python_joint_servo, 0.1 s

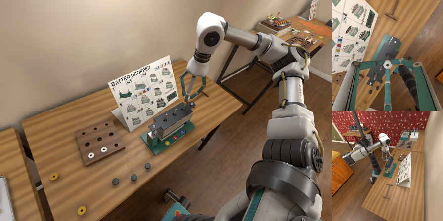R joints 126 67 -108 109 -73 99 49, 421 -294 1136, 0 1 -100, -99 14 0, 21, tips 0 -17 199, 14 8 198, -15 9 199. Torso joints 380. Base. Camera 216 175 1627, 34 -53 -78, -73 -67 13
arm.servo_j([2.199, 1.172, -1.881, 1.900, -1.273, 1.734, 0.860])
arm.gripper.move(0.021)
arm.move_thumb(0.000, -0.017, 0.199)
arm.move_index(0.014, 0.008, 0.198)
arm.move_middle(-0.015, 0.009, 0.199)
torso.move(0.380)
base.move(0.000, 0.000, 0.000)

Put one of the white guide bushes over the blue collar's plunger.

arm.servo_j([2.187, 1.182, -1.885, 1.907, -1.285, 1.722, 0.856])
arm.gripper.move(0.006)
arm.move_thumb(0.000, -0.010, 0.197)
arm.move_index(0.006, 0.004, 0.195)
arm.move_middle(-0.006, 0.004, 0.195)
